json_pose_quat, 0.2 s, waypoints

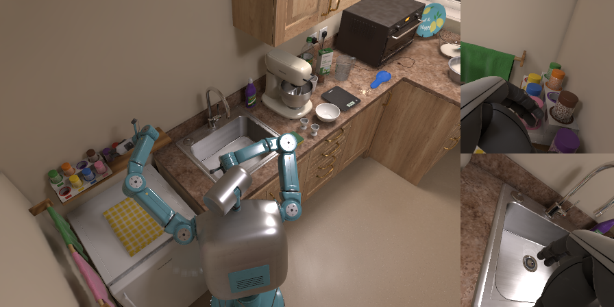R 409 3 1074, 0 0 -100, 100 0 0, 96, tips 15 -12 123, 21 106 124, 4 106 125. L 593 527 1192, 56 62 -55, 74 -67 0, 49, tips 15 -15 124, 21 -79 126, 4 -79 125. Base. Camera -638 98 2399, 65 -8 -75, -19 -98 -6
{"right": {"position": [0.409, 0.003, 1.074], "rotation": [0.000, 0.707, 0.707, 0.000], "gripper": 0.096, "thumb": [0.015, -0.012, 0.123], "index": [0.021, 0.106, 0.124], "middle": [0.004, 0.106, 0.125]}, "left": {"position": [0.593, 0.527, 1.192], "rotation": [0.194, -0.804, -0.356, -0.435], "gripper": 0.049, "thumb": [0.015, -0.015, 0.124], "index": [0.021, -0.079, 0.126], "middle": [0.004, -0.079, 0.125]}, "base": [0.000, 0.000, 0.000]}

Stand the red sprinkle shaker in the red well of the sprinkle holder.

{"right": {"position": [0.410, 0.003, 1.074]}, "left": {"position": [0.619, 0.513, 1.180], "rotation": [0.201, -0.798, -0.370, -0.432], "middle": [0.004, -0.078, 0.125]}}
